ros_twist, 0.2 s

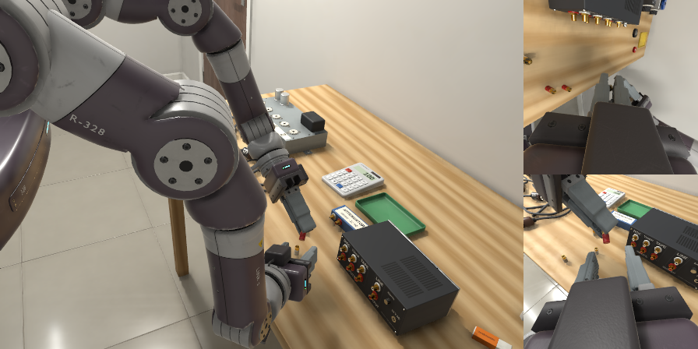R 537 -69 113, 63 71 -32, 78 -59 21, 43. L 567 -18 129, 25 -81 -54, 0 -56 83, 10. Camera 314 -551 637, 24 79 -56, 96 -26 5

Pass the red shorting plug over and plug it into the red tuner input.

right_twist: {linear: {x: 0.023, y: 0.042, z: -0.005}, angular: {x: 0.04, y: -0.01, z: 0.00}}
right_gripper: {position: 0.032}
left_twist: {linear: {x: 0.000, y: 0.000, z: 0.000}, angular: {x: -0.01, y: 0.02, z: 0.00}}
left_gripper: {position: 0.000}
